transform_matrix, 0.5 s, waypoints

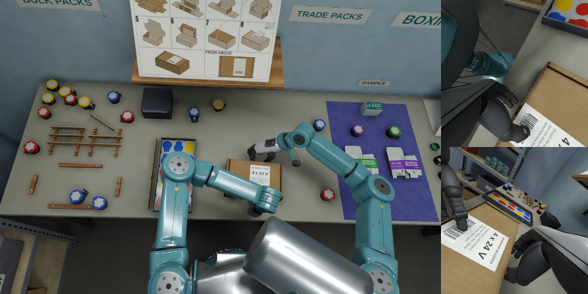R 521 -42 60, -14 3 -99, 20 98 0, 31, tips 15 24 124, 21 70 125, 4 70 125. L 378 -25 55, 66 -23 -71, 68 -23 70, 51, tips 15 -14 124, 21 -80 125, 4 -80 125. Base. Camera 120 161 1095, 40 -4 -92, 1 -100 5
right matrix: -0.969 0.205 -0.141 0.521 0.202 0.979 0.033 -0.042 0.145 0.004 -0.989 0.060; gripper: 0.031; thumb: 0.015 0.024 0.124; index: 0.021 0.070 0.125; middle: 0.004 0.070 0.125
left matrix: 0.321 0.677 0.662 0.378 0.947 -0.228 -0.226 -0.025 -0.002 0.700 -0.714 0.055; gripper: 0.051; thumb: 0.015 -0.014 0.124; index: 0.021 -0.080 0.125; middle: 0.004 -0.080 0.125
base: 0.000 0.000 0.000

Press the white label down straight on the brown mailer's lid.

right matrix: -0.968 0.205 -0.143 0.521 0.202 0.979 0.033 -0.042 0.146 0.003 -0.989 0.059; gripper: 0.032; thumb: 0.016 0.023 0.125
left matrix: 0.320 0.681 0.659 0.384 0.947 -0.230 -0.223 -0.025 -0.001 0.695 -0.719 0.053; gripper: 0.047; thumb: 0.016 -0.018 0.124
